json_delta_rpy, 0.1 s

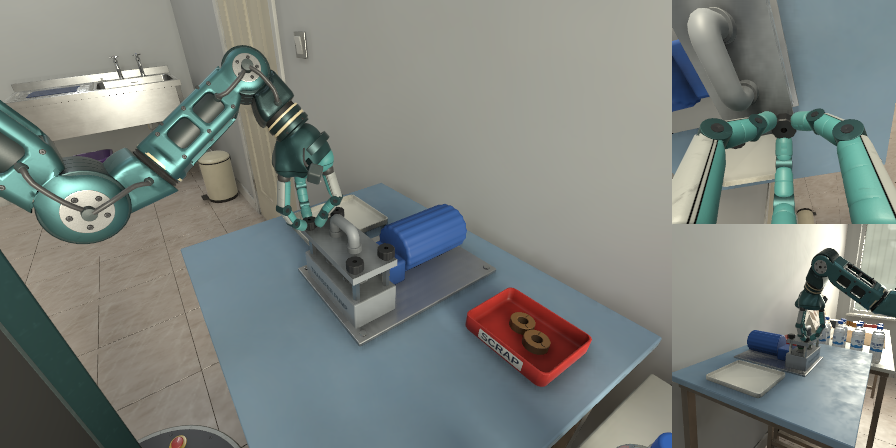R 353 350 134, 0 0 -100, -99 -12 0, 18, tips 0 -17 152, 15 9 151, -16 9 151. Base. Camera 590 -107 435, -32 79 -52, 94 34 -6

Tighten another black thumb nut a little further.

{"arm": {"grip": 0.03}}
